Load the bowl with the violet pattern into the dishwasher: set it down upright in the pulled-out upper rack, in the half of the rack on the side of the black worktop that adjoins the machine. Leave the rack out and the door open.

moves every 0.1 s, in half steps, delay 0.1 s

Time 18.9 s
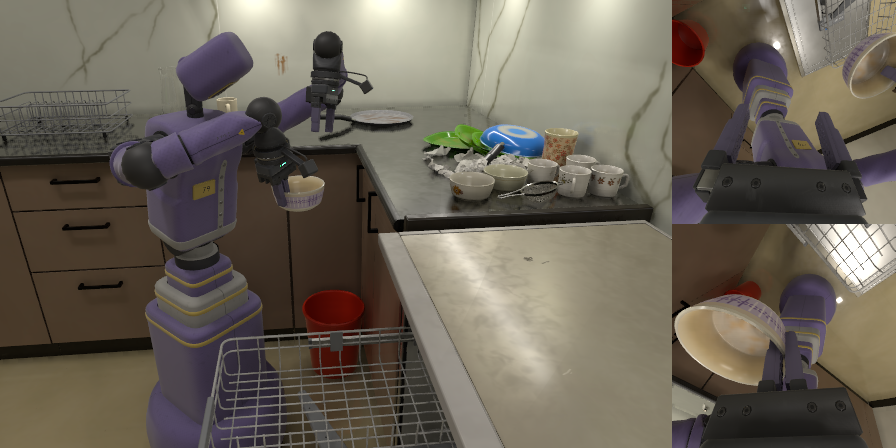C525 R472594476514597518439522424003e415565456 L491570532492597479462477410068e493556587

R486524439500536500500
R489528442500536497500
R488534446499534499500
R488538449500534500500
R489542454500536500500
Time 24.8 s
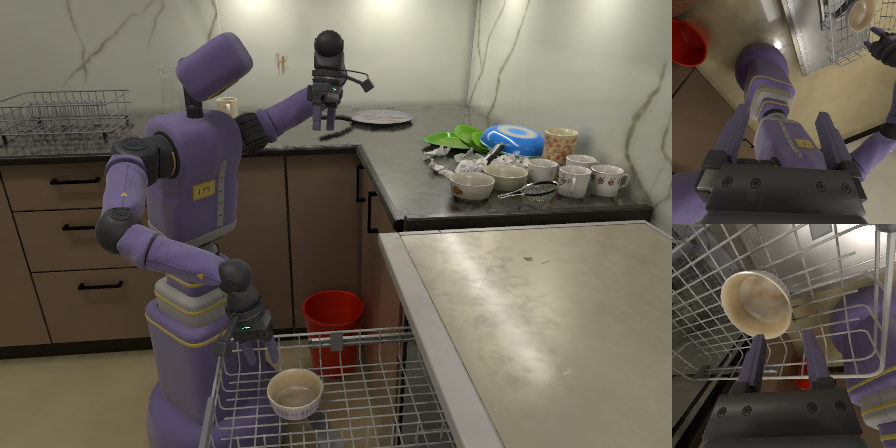C525 R463657437522597496404523517044e400594450 L492570533492597479462477410068e492557588

R494468503
R496484501
R499494501
hold
hold
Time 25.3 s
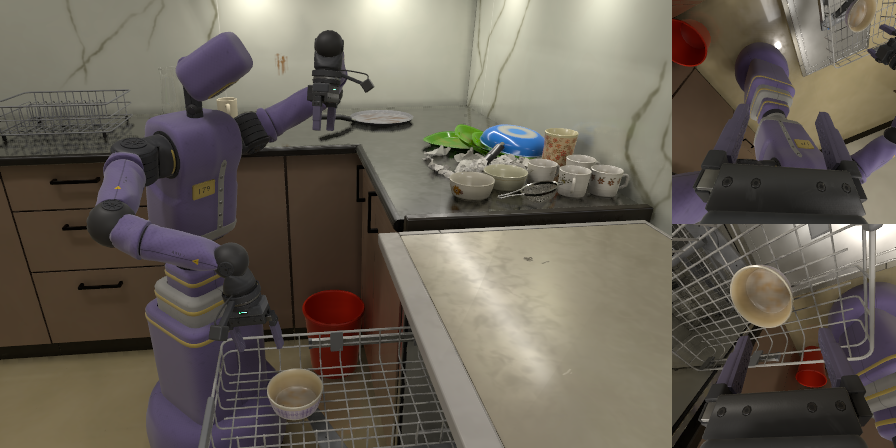C525 R463651437522598497404522517068e398590449 L492570533492597479462477410068e492557588

hold
hold
R499500501
R499502501
hold
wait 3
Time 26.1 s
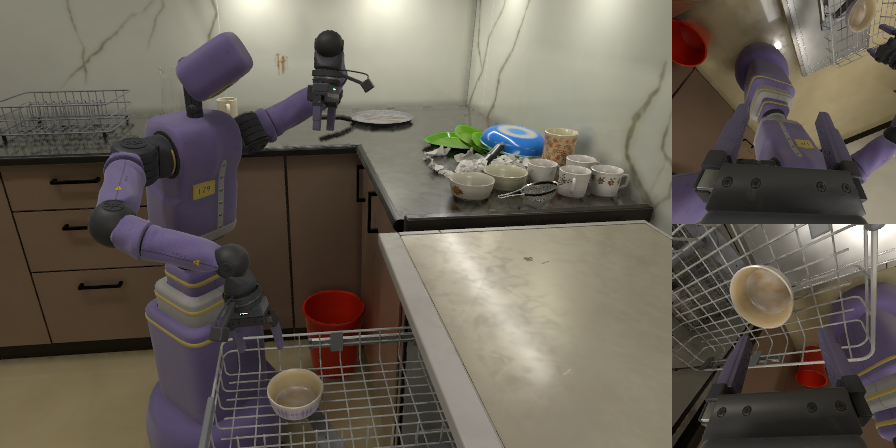C525 R463651437522597497404522517068e398590449 L492570533492597479462477410068e492557588

hold
hold
hold
hold
hold
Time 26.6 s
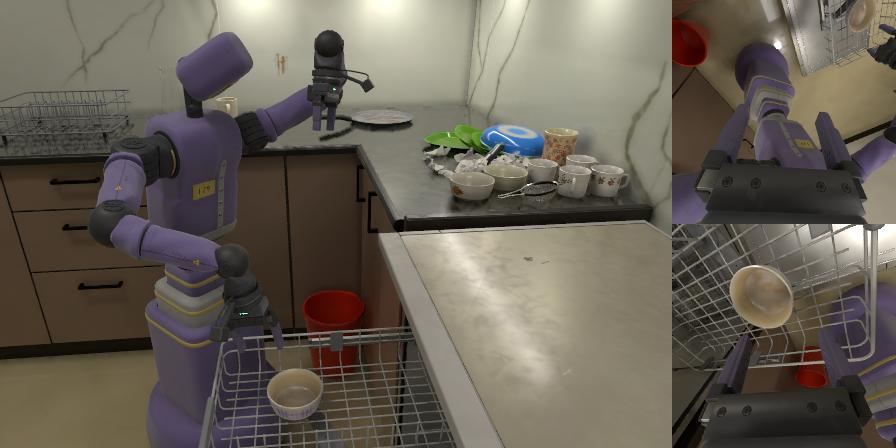C525 R463651437522597497404522517068e398590449 L492570533492597479462477410068e492557588

done
